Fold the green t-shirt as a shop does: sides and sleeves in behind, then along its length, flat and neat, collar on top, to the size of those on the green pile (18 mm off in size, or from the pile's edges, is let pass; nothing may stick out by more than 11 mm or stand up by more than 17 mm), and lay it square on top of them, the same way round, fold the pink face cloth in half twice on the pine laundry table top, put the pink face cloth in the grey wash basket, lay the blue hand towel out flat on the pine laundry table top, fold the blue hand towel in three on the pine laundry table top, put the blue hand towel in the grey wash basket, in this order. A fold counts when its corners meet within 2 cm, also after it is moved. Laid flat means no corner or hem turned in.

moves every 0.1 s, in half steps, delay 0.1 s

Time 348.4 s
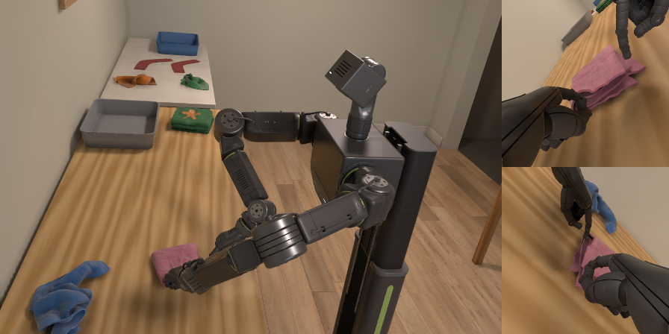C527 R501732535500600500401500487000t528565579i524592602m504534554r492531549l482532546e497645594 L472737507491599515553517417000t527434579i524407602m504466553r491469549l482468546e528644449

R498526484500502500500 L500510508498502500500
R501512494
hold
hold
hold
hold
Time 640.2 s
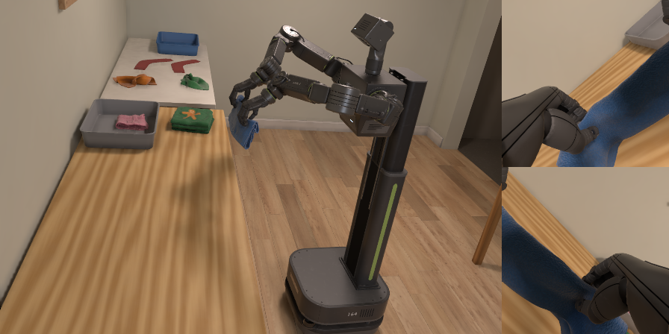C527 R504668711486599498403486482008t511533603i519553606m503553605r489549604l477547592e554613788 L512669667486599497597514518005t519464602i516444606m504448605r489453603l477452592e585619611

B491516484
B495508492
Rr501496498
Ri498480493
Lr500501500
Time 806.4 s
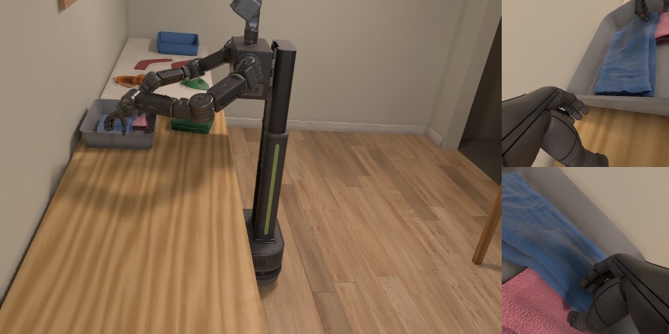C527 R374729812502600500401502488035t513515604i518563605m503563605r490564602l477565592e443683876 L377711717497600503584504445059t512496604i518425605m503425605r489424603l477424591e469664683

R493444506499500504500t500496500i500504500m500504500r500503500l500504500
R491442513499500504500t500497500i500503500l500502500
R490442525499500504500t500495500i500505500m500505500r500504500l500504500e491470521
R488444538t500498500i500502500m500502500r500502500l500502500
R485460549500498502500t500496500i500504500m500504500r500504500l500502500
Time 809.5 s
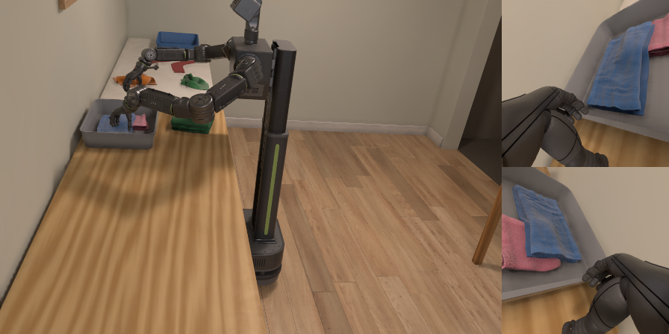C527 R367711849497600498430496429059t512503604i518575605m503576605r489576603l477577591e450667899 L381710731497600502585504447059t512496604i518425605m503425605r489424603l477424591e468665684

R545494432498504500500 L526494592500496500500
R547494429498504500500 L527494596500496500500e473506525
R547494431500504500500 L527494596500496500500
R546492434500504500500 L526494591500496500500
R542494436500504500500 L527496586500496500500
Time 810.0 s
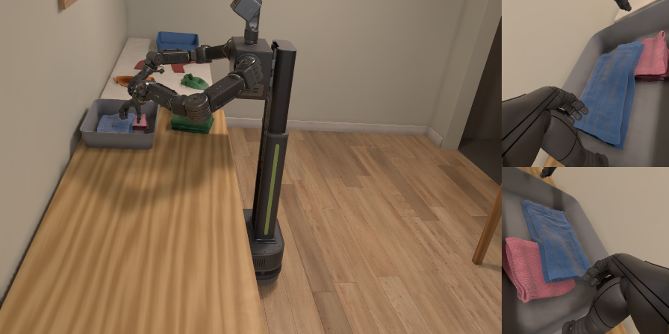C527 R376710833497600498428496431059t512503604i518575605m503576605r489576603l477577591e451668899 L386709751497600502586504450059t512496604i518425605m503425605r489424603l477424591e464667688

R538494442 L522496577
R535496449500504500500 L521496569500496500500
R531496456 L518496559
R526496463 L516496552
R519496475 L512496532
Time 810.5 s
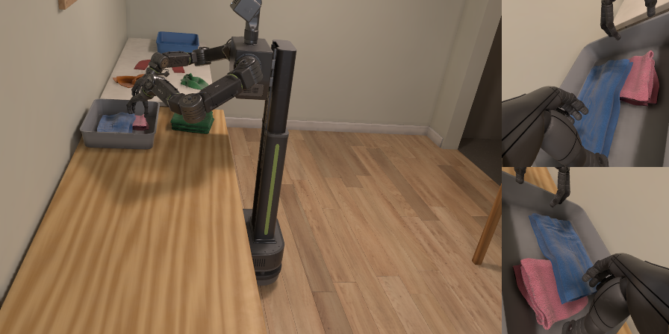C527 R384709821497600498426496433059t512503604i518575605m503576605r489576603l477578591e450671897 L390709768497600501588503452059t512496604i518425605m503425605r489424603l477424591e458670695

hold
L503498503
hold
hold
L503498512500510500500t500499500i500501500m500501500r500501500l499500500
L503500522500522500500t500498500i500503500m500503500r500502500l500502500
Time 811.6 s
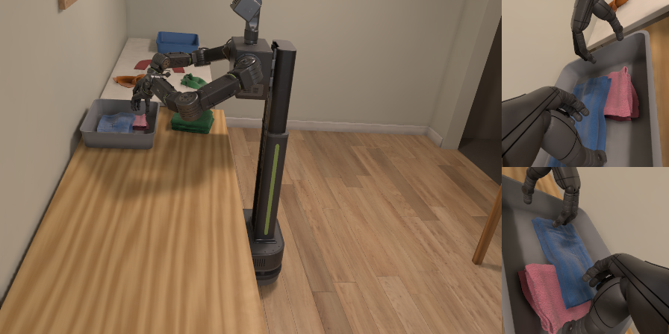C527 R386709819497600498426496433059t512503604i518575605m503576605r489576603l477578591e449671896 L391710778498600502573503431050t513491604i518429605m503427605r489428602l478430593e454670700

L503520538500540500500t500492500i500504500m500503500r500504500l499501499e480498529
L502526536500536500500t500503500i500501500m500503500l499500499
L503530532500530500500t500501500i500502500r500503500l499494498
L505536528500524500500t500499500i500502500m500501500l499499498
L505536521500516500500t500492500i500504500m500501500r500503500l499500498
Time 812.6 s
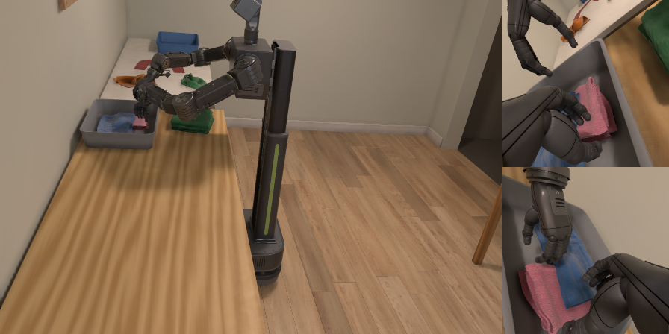C527 R386709819497600498426496433059t512503604i518575605m503576605r489576603l477578591e449671896 L392725790499600502545502411033t513482604i518437605m503436605r489435603l477434592e450675711

L505542503m500501500
L502528501
L502512500
hold
hold
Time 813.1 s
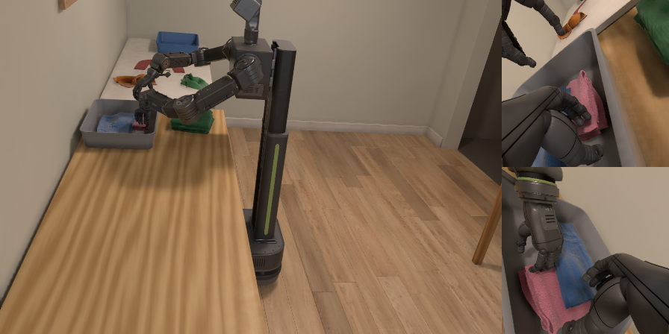C527 R386709819497600498426496433059t512503604i518575605m503576605r489576603l477578591e449671896 L392732790499600502545502411035t512485604i518437606m503437605r489436603l477434592e451678713

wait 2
L502500500
L502504500
L504506499
L504506499
L504506499
L501508498
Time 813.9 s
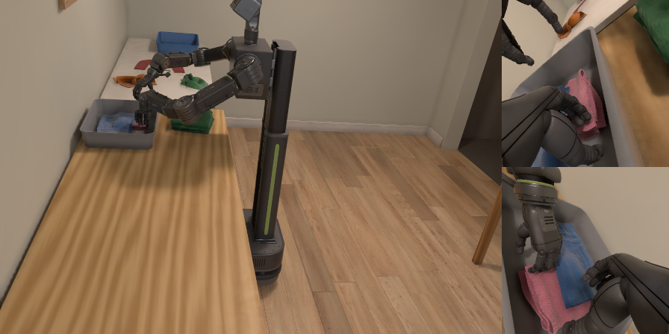C527 R386709819497600498426496433059t512503604i518575605m503576605r489576603l477578591e449671896 L392733790499600502545502411035t512485604i518437606m503437605r489436603l477434592e452679713

L501510498
L504510499
L504508499
L504506499498500500500
L502506500
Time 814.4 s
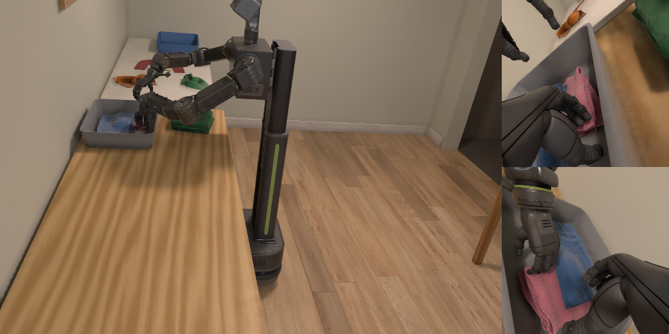C527 R386709819497600498426496433059t512503604i518575605m503576605r489576603l477578591e449671896 L393735790499600502545502411035t512485604i518437606m503437605r489436603l477434592e452680714

hold
L502504500i500500499
hold
hold
hold
hold
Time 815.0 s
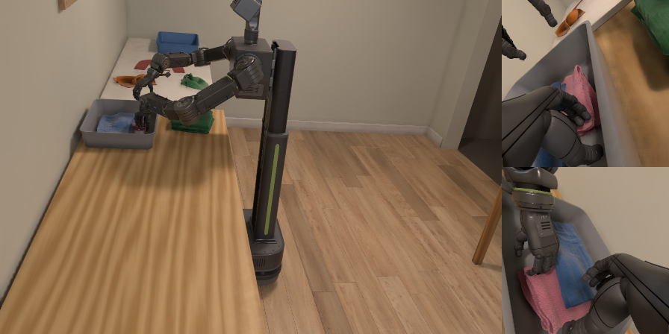C527 R386709819497600498426496433059t512503604i518575605m503576605r489576603l477578591e449671896 L392736790499600501545502411035t512485604i518437605m503437606r489436603l477434592e452680714

hold
Lm500500501
hold
Li500501501
hold
hold
hold
hold
Lm501499500
hold
Li500500499
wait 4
Lm500500499
hold
Lm499500500
hold
Li500501501
hold
hold
Lm500500501
hold
hold
hold
Li500500499
hold
hold
hold
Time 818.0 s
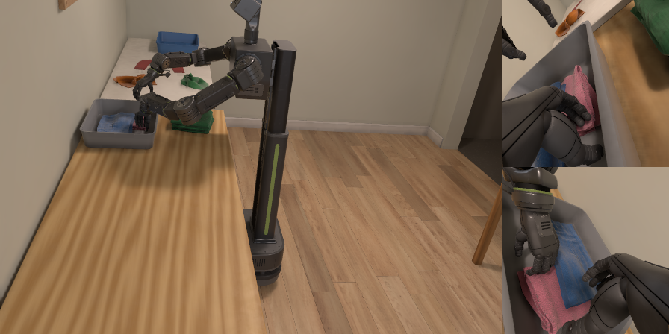C527 R386709819497600498426496433059t512503604i518575605m503576605r489576603l477578591e449671896 L392736790499600501545502411035t512485604i518437605m503437606r489436603l477434592e452680714

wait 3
Lm501499499
hold
L504490499i500500501
L504478499501502498500t500501500i500499500m500498500r500499500l500499500
L503462497501500498500i500498501
L501454498i500499500
L501444494500492500500t500504501i500497500m500497501r500496500l500497500e492472483
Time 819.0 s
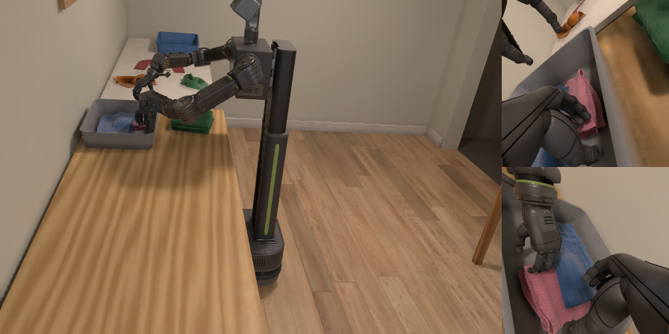C527 R385709819497600498426496433059t512503604i518575605m503576605r489576603l477578591e449671896 L393732790500600502545502411038t512485604i518435606m504435605r489436603l477433592e452679713

L500438492500484500500t500501501i500500499m500500501r500499500l500499500
L501438485500474500500t500505500i500495499m500495500r500495500l500496500
L501440479500470500500t501500500i500499500m500499500r500499500l500498500
L500446473500466500500t500505500i500494501m500495500r500495500l500495500
L500450465500464500500t500501500i500500501m500499500r500499500l500497500
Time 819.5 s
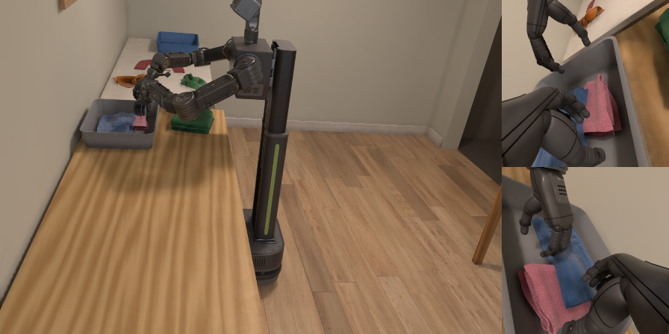C527 R386709819497600498426496433059t512503604i518575605m503576605r489576603l477578591e449671896 L392719787499600502559502419045t513489605i518432605m504432605r489432603l477430592e451673708

L499458459500464500500t500506500i500495500m500495500r500495500l500495500
L497464453500464502500t500501500i500500499m500499500r500499500l500499500
L499472453500466502500t500505500i500495500m500496500r500495500l500497499
L499478453500468502500t500501500i500499500m500499500r500499499l500499500
L500484455500470500500t500504500i500496500m500496500r500496499l500498499
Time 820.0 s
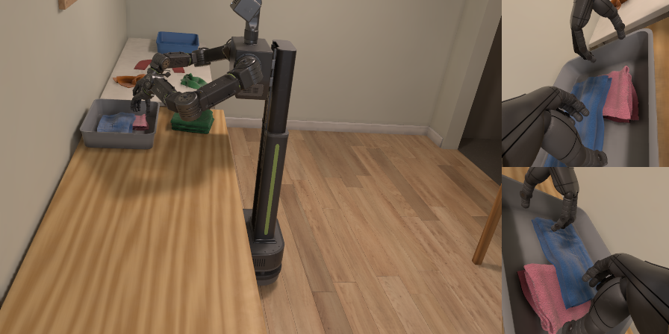C527 R386709819497600498426496433059t512503604i518575605m503576605r489576603l477578591e449671896 L392710778498600502579503439054t512494605i518427606m504427605r489427603l477424591e454671702

L500488459500472500500
L501492469500480500500m500498500r500498500
hold
L501498494
hold
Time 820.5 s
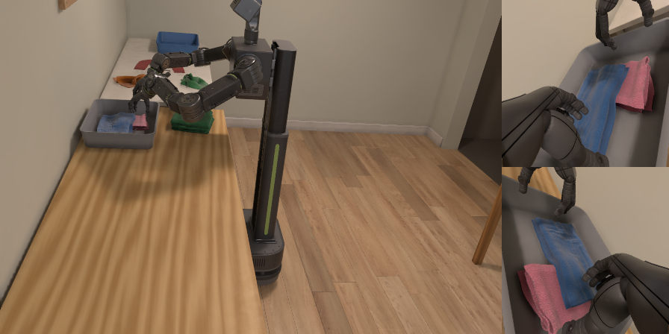C527 R386709819497600498426496433059t512503604i518575605m503576605r489576603l477578591e449671896 L391708770498600502588503452060t512497605i518425605m504424605r489424602l477426592e457670697

hold
L502500501t500501500i500501500r500501500
L503500512500510502500t500499500i500502500m500501500
L502500524502522501500t501493500i500504500m500502500l500498499
L500500533503532503500t501500500i500501500m500501500r500501500
L501500537503536503500t500492500i500505500m500503500r500502500l499499500e485492514
L501502539503538503500t500501500i500499500m500501500
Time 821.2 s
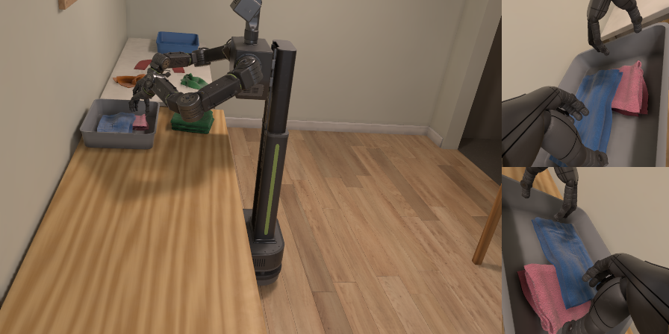C527 R386709819497600498426496433059t512503604i518575605m503576605r489576603l477578591e449671896 L391709774497600503582504443054t513493605i518428605m504426605r489425602l478427592e456670699

L500504541503538503500t500500499i500501500m500502500r500502500l499500500
L500506543505540503500i500499500
L500508545505542503500t500499500i500501500m500502500r500502500l500501500
L500512543505542503500t500495500i500503500l500501500
L500516543503540503500t500497500i500502500m500502500r500502500
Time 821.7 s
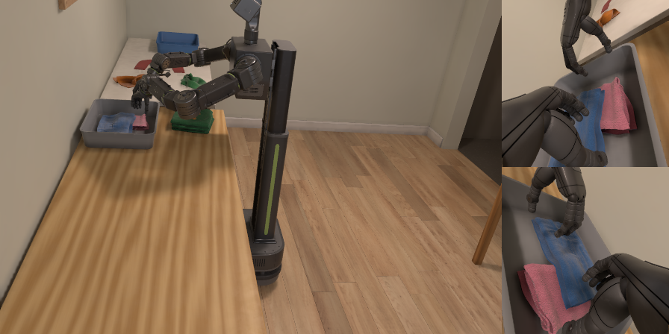C527 R386709819497600498426496433059t512503604i518575605m503576605r489576603l477578591e449672896 L390710784496600506560507421053t513493604i518428605m504428605r489428602l477427592e452670704

L501520541503536503500t500494500i500503500r500502500l500502500
L501522539503532503500t500489499i500506500m500504499r500503500l500502500
L502524534502526501500t500499500i500501500m500501500
L503524530502522501500i500501500m500502500r500502500
L504524524500516502500i500499500l500501500
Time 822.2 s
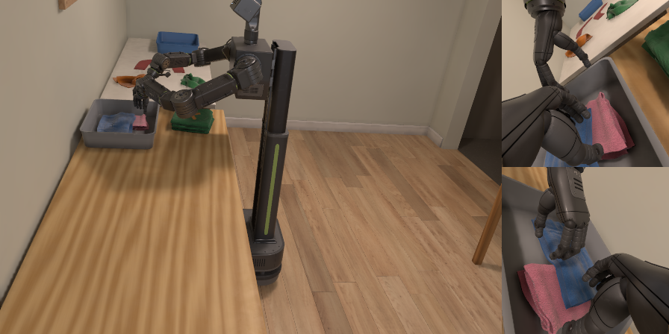C527 R386709819497600498426496433059t512503604i518575605m503576605r489576603l477578591e449672896 L390715793497600509536510407038t513483604i518434605m504431605r489431602l477429592e448672712

L504526518500510502500m500502500r500502500
L503530514l500501500
L503534512t500499500i500501500m500502500
L504538509l500501500
L503542505t499500500m499500500r500501500
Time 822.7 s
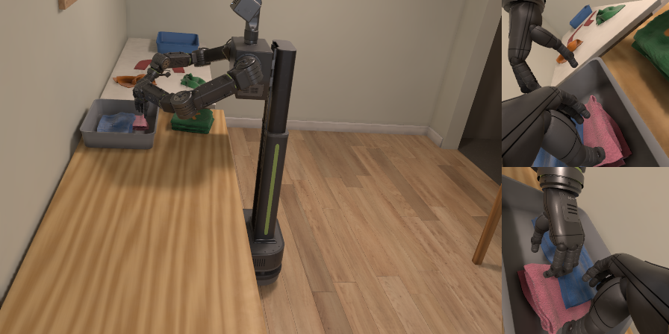C527 R386709819497600498426496433059t512503604i518575605m503576605r489576603l477578591e449672896 L390722798497599510529511405042t513488604i518433605m504433605r489433602l477431592e448676717

L505544503t500499500i500501500m500501500l500501500
L502540501
L504526501
L502512500
hold
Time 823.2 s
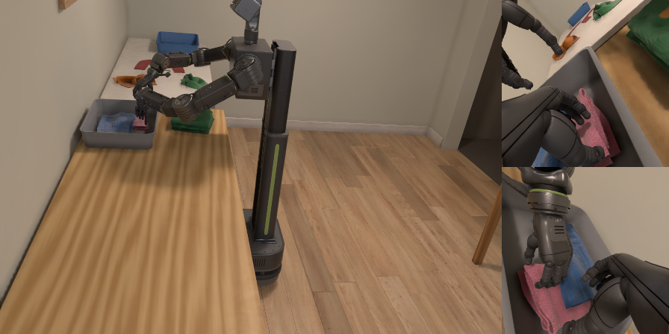C527 R386709819497600498426496433059t512503604i518575605m503576605r489576603l477578591e449672896 L391731799497599510529511405040t513487604i518434605m504435605r489434602l477432592e449680720

hold
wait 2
L504502499
L504504499e497496503
L502506500
L501506498
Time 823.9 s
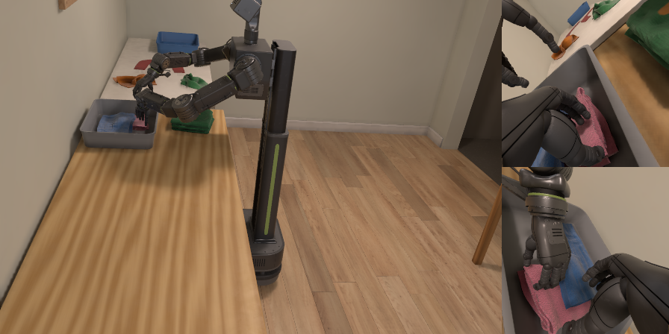C527 R386709819497600498426496433059t512503604i518575605m503576605r489576603l477578591e449672896 L391732799497599510529511405040t513487604i518434605m504435605r489434602l477432592e449680720

L502508500
L504508499
L504510499
L504510499
L502510500
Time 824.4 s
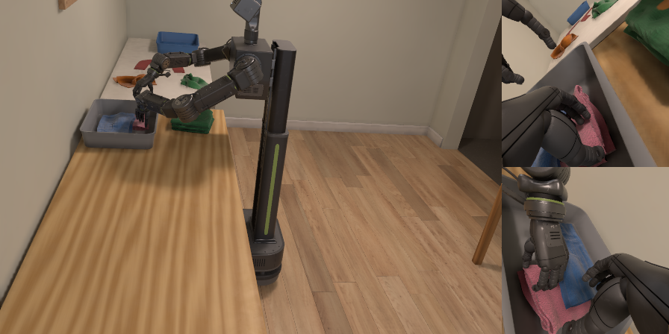C527 R386709819497600498426496433059t512503604i518575605m503576605r489576603l477578591e449671896 L391734799497599510529511405040t513487604i518434605m504435605r489434602l477432592e449680721

L502508500
L502508500
L504506499
L504506499
Lm499499500
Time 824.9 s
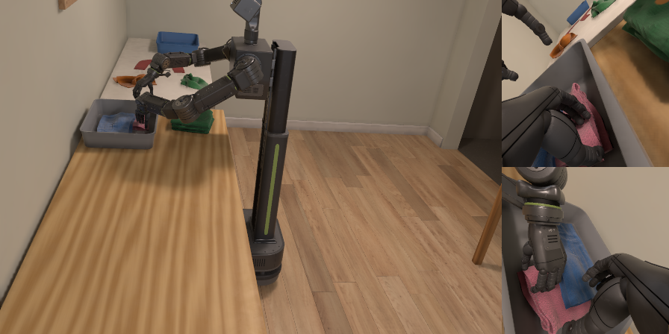C527 R386709819497600498426496433059t512503604i518575605m503576605r489576603l477578591e449671896 L391736799497599510529511405039t513487604i518434605m504435605r489434602l477432592e450681721

L502504500t500501500
hold
hold
Lm500498501
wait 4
Lt500500501
hold
Lr500500501
Lm500497501
Li500499500
hold
Lt500501499m501498501
hold
Lr500500499
hold
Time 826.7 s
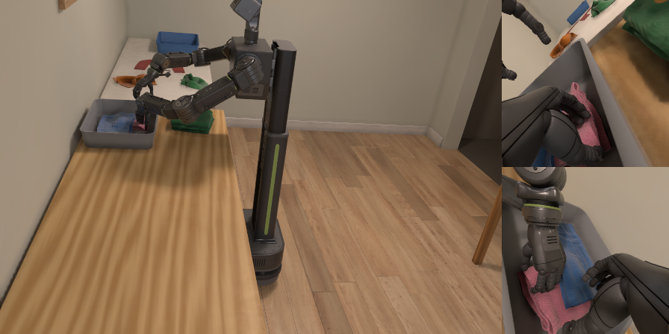C527 R386709819497600498426496433059t512503604i518575605m503576605r489576603l477578591e449671896 L391736799496599510529511405040t513487604i518434605m504434606r489434603l477432592e450682722

Lm500498500
hold
Li500501500
hold
Lm499498501
hold
hold
hold
Lt500500501
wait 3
Lr500500501
hold
hold
Lt500500499m500498500
hold
Li501500500
Lr500500499
hold
Lm500498501
hold
hold
L501486498i499500500
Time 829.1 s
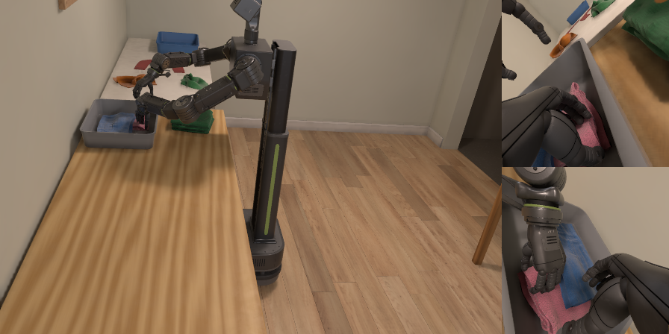C527 R386709819497600498426496433059t512503604i518575605m503576605r489576603l477578591e449671896 L391737799496599510529511405040t513487604i518434605m503434605r489434602l477432592e450682722

L501474498500502498500t500501501i499499500r501500500
L501462498m500498501
L501456498498500499500t500502500i500498500m500497500r500498500l500498500
L503448493498492499500m500499500
L502442489496484499500t500502500i500497500m500499499r499497500l500497500
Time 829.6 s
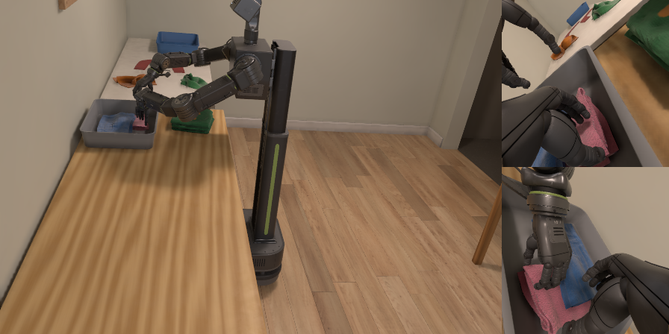C527 R385709819497600498426496433059t512503604i518575605m503576605r489576603l477578591e449671896 L390730799497600509529510405044t512488605i517433605m503431606r490433602l477431592e449679720

L502442483496476499500t500502500m500499499
L503444477496470499500t500503500i500498500r500497500l500498500
L503450470496466499500t500503500i500498500m500498500l500498500
L502456467498464499500i500498500m500498500r500498500e504472464
L503462460498464499500t500503500i500497500m500497500r500498500l500498500
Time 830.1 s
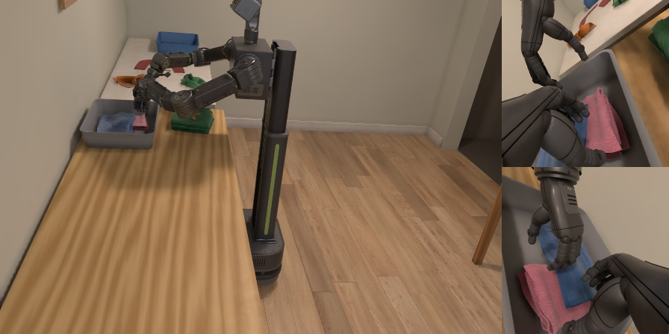C527 R386709819497600498426496433059t512503604i518575605m503576605r489576603l477578591e449671896 L391718794497600505548506413050t512492605i518430605m503430605r490429602l477427592e448673713

L502466454498464499500i500497500r500497500l500498499
L503470452498462499500t500502500m500498500
L503472450498464499500t500502500i500498500m500498500r500497500l500498499
L504478450500466498500
L504484448500468498500t500502500i500498500m500498500l500496499
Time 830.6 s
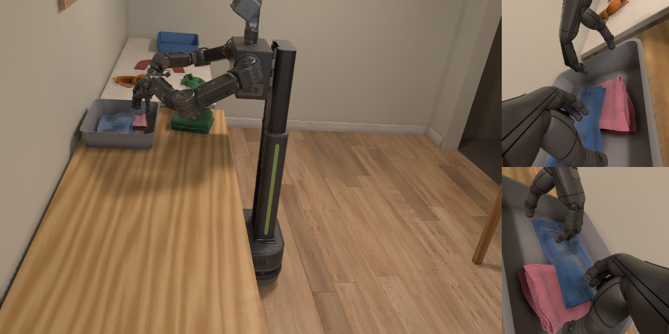C527 R386709819497600498426496433059t512503604i518575605m503576605r489576603l477578591e449671896 L391711784497600503571504430056t512495605i518426605m503426605r489425602l477427592e451669705

L503488450500470498500
L503490454498472499500t500502500r500499500l500496499
L504494458500474498500
L503496460500476500500
L502498475500484500500
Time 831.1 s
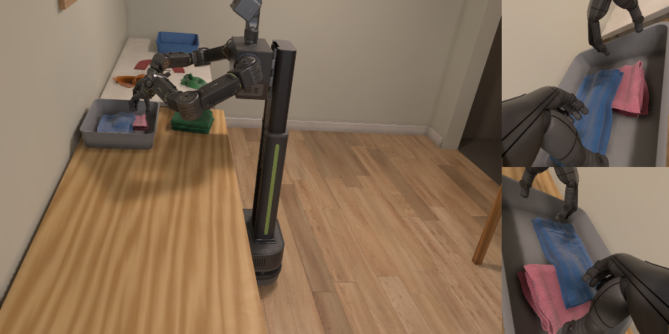C527 R386709819497600498426496433059t512503604i518575605m503576605r489576603l477578591e449671896 L391709773497600502585503448060t512497605i518425605m503425605r489424602l477423591e455669699

L503498487
hold
hold
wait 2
R505498486500492500500m500499500r500499500l500499500 L506498490500502500500
R508500473500482500500t500502500m501500500 L509496479500504500500
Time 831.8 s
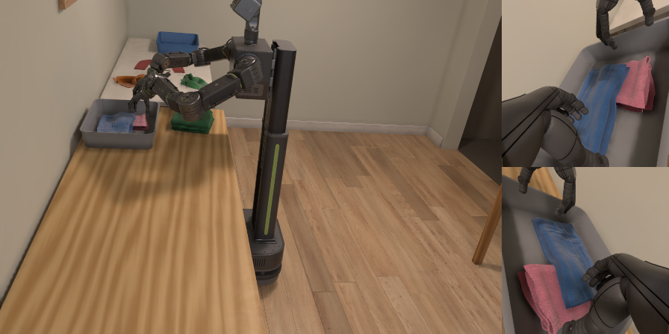C527 R386709819497600498426496433059t512503604i518575605m503576605r489576603l477577591e449671896 L391709770497600502588503452060t512497605i518425605m503425605r489424602l477423591e456669697

R512500462498474500500t500501500i500499500m500499500 L513494470500506500500
R513500458499470502500t500502500i500498500m500498500r500498500l500499501 L513494468500508500500
R514500456499468502500t500506500i500497500 L515494468500508500500
R514502456499466502500t500502500m500498500l500498501 L514494466500508500500
R516504453499464502500t500505500i500497500r500498500 L516492463500508500500
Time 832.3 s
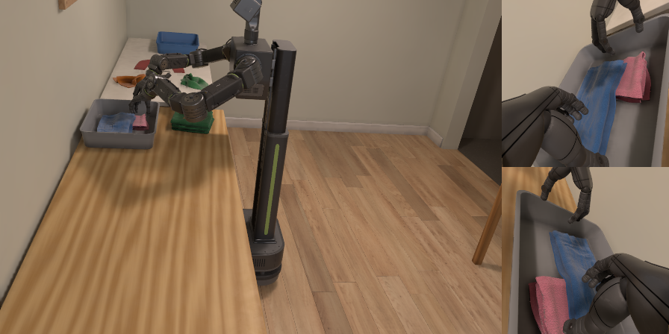C527 R388709810497600496442495419054t512507604i518573605m503574605r490574602l477576591e446672892 L394708764497600502585503448060t512497605i518425605m503425605r489424602l477423591e460667692

R515506451499464502500t500501500i500498500m500497500l500498500 L516492463500508500500
R517508451499462502500t500500501m500498500r500498500l500498500e478502466 L518492463500508500500
R518510453499462502500t500500501i500499500m500498500r500498500 L518494463500508500500
R516512455499464502500t500501500i500499500m500498500r500498500l500499500 L516494465500508500500
R515514457499466502500i500498500m500497500r500498500l500498500 L513494470500506500500e520484479
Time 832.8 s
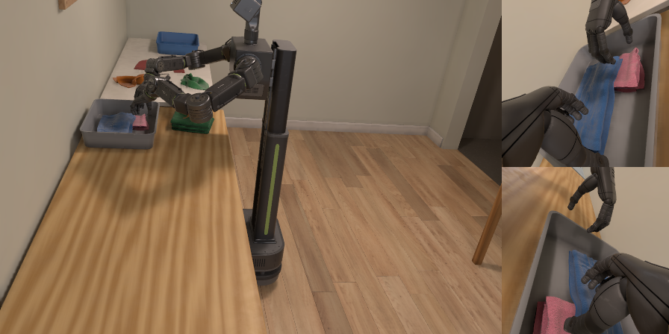C527 R391711800496600494468494406050t512508605i518570605m503571605r490571602l477573592e442673885 L397706756497600502582503443060t512497605i518425605m503425605r489424602l477423591e466665686

R514516464500468502500t500502499i500497500m500499500r500498500 L513494476500506500500
R515518468500470502500t501512499i500492500m500496500r500498500l500498500 L512494481500506500500
R514522474499474502500t500502500i500499500m500499500 L509494486
R511528479499478502500t500509499i500495499m500496499r500498500l500498500 L507496488
R510536483499482502500t500496500i500502500m500499500 L506496492500502500500
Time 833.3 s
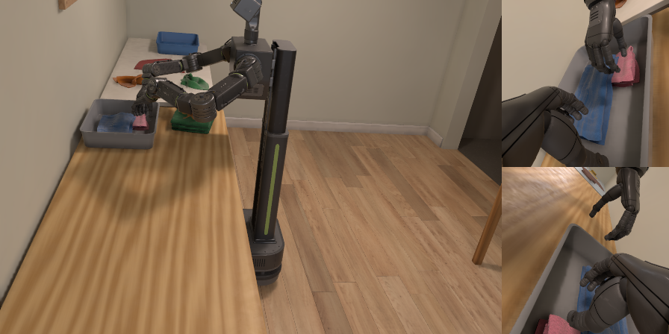C527 R394715792496600493491493401038t513515604i518565605m503567605r490569603l477570592e439675878 L399705751497600502579503439060t512497605i518425605m503425605r489424602l477423591e470662681

R509542486500486502500t500497500i500501500r500498500 L507496494
R508548490500488502500 L505496495500502500500
R508550492500490502500l500499500
R507548494500492502500 L503498497
R507542494500494502500m500499500
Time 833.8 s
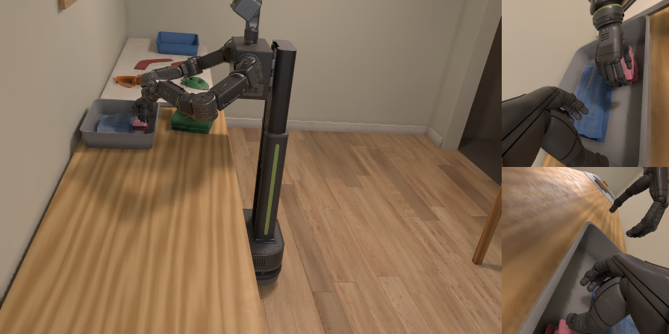C527 R395726789496600493502493400041t513513604i518566605m503566605r490567603l477568592e440680874 L400705749497600502579503438060t512497605i518425605m503425605r489424602l477423591e472662680

R504528499
hold
R502502501
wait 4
L503498503
hold
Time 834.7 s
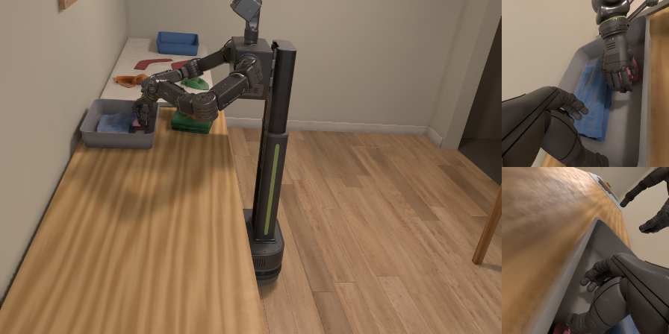C527 R395731788495600493504493400040t513513604i518566605m503565605r490567603l477568592e440682872 L400705749497600502579503438060t512497605i518425605m503425605r489424602l477423591e472662680

hold
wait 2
R502500501500498500500
R502504501
R500506502
R500506502
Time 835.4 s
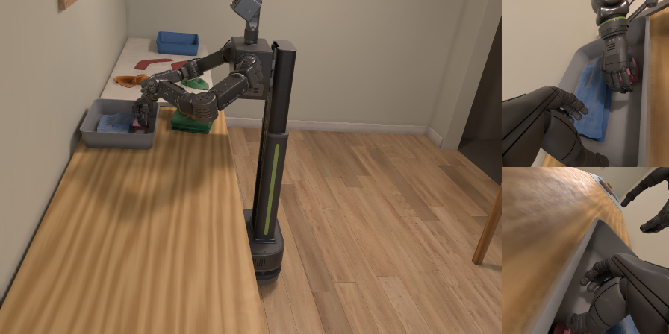C527 R395731788495600493505493400040t513513604i518566605m503565605r490567603l477568592e440682872 L400705749497600502579503438060t512497605i518425605m503425605r489424602l477423591e472662680

R502506501
R502508501
R503510503
R503510503
R502510501498498500500
